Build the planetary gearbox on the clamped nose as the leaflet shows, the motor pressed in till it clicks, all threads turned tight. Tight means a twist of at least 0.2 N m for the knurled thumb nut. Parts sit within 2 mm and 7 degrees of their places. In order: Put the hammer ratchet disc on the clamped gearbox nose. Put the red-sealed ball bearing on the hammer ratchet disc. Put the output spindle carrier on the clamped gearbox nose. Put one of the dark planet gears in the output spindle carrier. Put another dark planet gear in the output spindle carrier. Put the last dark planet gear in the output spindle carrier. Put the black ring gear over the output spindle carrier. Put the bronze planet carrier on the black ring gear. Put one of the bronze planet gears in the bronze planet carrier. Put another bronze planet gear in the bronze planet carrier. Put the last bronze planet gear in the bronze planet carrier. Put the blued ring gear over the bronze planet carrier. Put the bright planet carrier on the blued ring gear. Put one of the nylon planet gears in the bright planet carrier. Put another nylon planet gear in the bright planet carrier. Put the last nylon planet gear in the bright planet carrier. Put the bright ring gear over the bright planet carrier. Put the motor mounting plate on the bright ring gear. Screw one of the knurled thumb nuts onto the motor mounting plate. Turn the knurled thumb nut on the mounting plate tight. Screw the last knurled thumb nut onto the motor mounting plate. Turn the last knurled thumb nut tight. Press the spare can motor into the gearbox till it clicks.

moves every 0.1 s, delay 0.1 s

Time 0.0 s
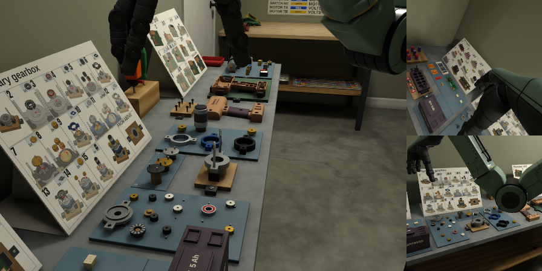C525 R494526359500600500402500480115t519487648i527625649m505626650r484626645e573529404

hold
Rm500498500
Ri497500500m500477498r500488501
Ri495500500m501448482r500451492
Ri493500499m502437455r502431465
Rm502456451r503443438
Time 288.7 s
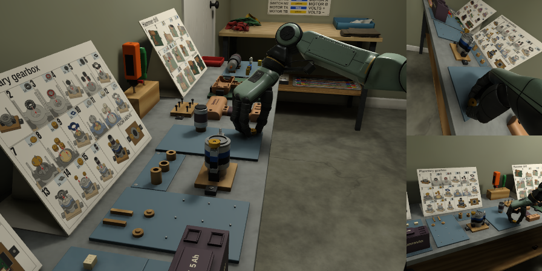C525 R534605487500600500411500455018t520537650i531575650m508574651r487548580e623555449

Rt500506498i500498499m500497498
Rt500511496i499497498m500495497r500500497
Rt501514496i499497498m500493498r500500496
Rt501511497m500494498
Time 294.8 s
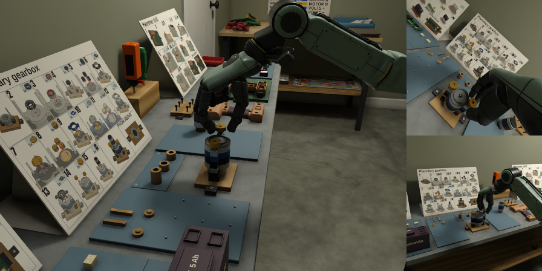C525 R510583441498600503400497505027t518533649i531579650m508579650r487552568e622556442

R499499509r500499506
R497498524498500498500t501501500r500499507
R492498517497500497500m501499500r500499506
R484499491r500498505
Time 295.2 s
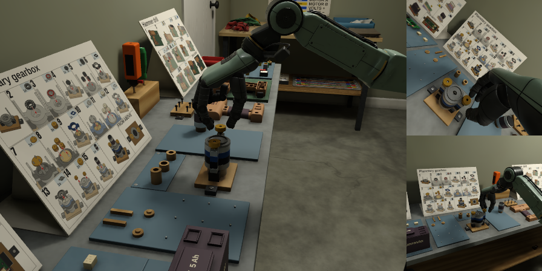C525 R508582448500600500400500505026t519533649i531579650m508579650r487550576e619555443

R488500469r500499503
R504500461
R516500474t512507500
R521500505t509509499
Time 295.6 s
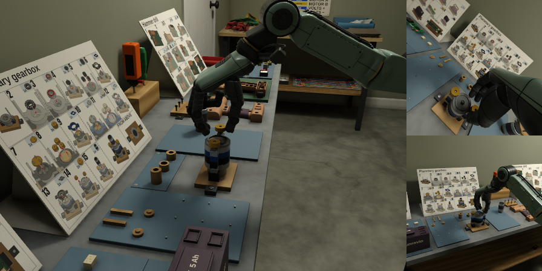C525 R508582436500600501400500505027t519532649i531579650m509579650r487549579e619555442

R513501530t502502499
R497501540t499500500m499497499
R485501524m499494498
R479500492m500499499
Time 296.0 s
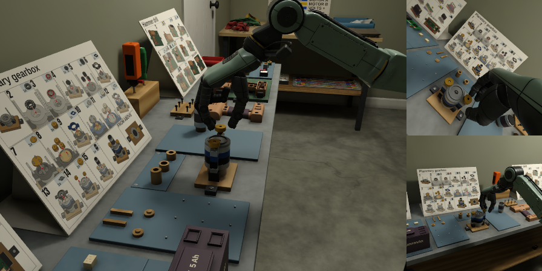C525 R508582448500600500400500505026t520534649i531579650m508579650r487549579e619555443

R487500469
R505500461
R516500475t511507500
R520500507t507508499
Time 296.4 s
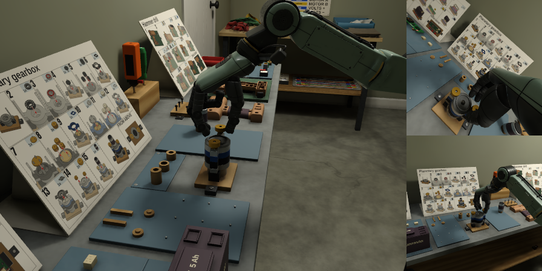C525 R509582436500600501400500505027t519532649i531579650m508578649r487549579e619555442

R513500530t501502499
R497500539t499500500
R485501523m499494499
R479501492m499499500
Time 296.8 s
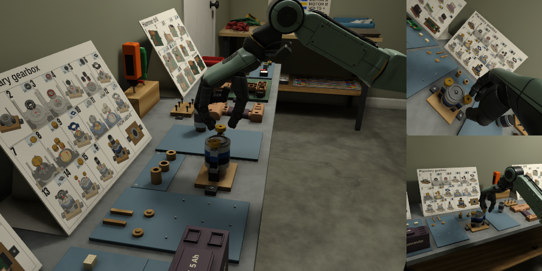C525 R508582447500600500400500505026t520534649i531579650m508578650r487549579e619555443

R487500469
R504499462m500501500
R516499475t511508500
R521500506t507508499
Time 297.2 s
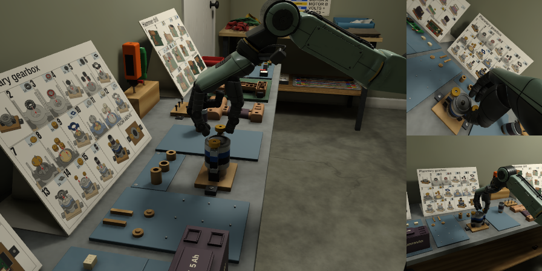C525 R508582436500600501400500505027t519532649i531579650m508579650r487549579e619555442

R513501530t501502500
R497501540t499500500
R485501524t499499500m500494498
R479500493m500498500
